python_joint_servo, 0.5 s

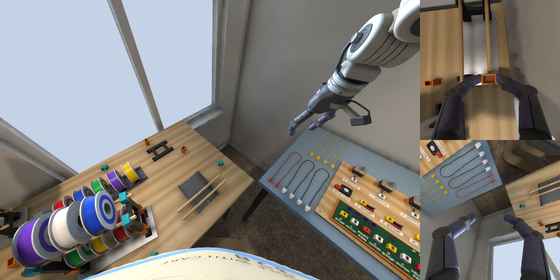R joints 137 33 -121 107 -72 25 53, 417 -270 1107, 17 0 -99, -28 96 -5, 52, tips 0 -34 146, 0 34 147. L joints 91 66 -129 41 -73 4 -70, 222 761 886, -30 33 -90, 76 65 -1, 19, tips 0 16 145, 0 -19 146. Torso joints 532. Base. Camera 98 5 1400, 67 2 -74, 3 -100 0
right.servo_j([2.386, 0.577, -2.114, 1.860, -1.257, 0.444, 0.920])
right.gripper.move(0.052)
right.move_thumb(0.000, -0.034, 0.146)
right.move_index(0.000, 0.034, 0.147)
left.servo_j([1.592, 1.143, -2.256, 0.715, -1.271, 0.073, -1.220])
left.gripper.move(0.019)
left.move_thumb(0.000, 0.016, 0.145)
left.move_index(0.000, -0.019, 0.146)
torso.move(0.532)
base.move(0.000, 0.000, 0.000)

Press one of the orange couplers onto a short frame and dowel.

left.servo_j([1.535, 1.100, -2.263, 0.663, -1.258, 0.101, -1.207])
left.gripper.move(0.004)
left.move_thumb(0.000, -0.015, 0.128)
left.move_index(0.000, 0.030, 0.111)
